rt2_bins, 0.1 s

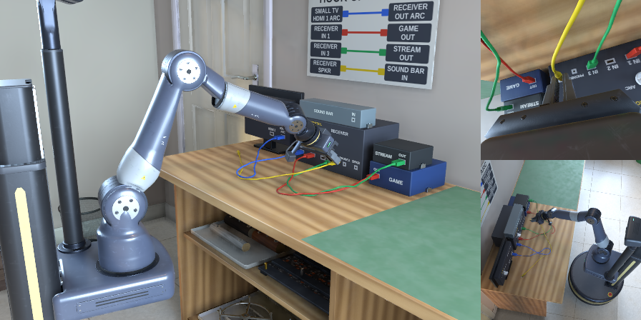R 703 12 77, 74 15 -66, -20 98 0, 11. Base. Camera -114 -1179 478, 38 89 -27, 92 -40 -1

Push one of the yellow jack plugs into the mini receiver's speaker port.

0 135 126 123 129 128 129 255 128 128 128
